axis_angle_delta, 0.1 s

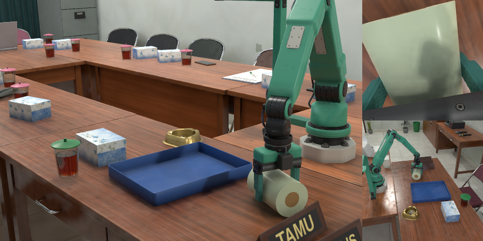R 408 131 795, 0 0 -100, -95 32 0, 89. Camera 1326 874 1325, -61 -74 -28, -77 64 -3

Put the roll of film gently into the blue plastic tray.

position: 0.0 0.0 0.5; gripper: 7.9
